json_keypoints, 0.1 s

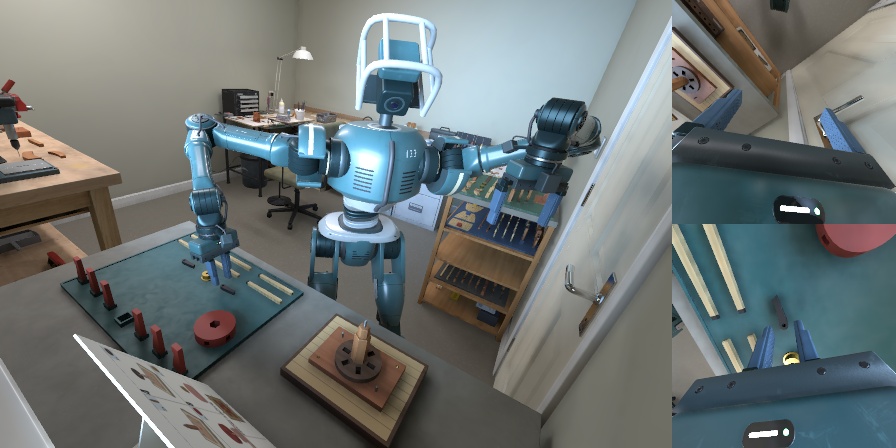R 258 -434 45, 10 12 -99, 76 -65 0, 28. L 398 220 320, 0 0 -100, 0 100 0, 110. Base. Camera 943 -261 575, -88 15 -46, 11 99 10
{"right": {"points": [246.0, -448.5, 163.5, 239.9, -418.0, 45.1, 276.3, -449.5, 44.9]}, "left": {"points": [398.4, 219.6, 439.7, 398.4, 284.5, 319.7, 398.5, 154.5, 319.8]}, "base": [0.0, 0.0, 0.000]}

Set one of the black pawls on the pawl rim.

{"right": {"points": [246.6, -448.1, 161.1, 240.0, -417.8, 42.7, 276.4, -449.3, 42.4]}, "left": {"points": [398.5, 219.5, 439.7, 398.5, 284.5, 319.7, 398.6, 154.5, 319.8]}}
